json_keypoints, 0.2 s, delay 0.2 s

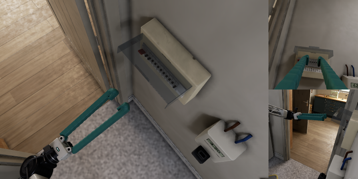R 803 -29 1348, 70 -69 22, -70 -71 0, 46. Camera 555 -128 2183, 34 5 -94, 12 -99 -1
{"arm": {"points": [719.2, 53.5, 1321.7, 825.8, -5.2, 1347.8, 779.4, -52.3, 1347.6]}}

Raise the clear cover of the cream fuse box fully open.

{"arm": {"points": [712.9, 61.2, 1320.4, 840.0, 22.4, 1345.1, 752.3, -65.6, 1345.2]}}
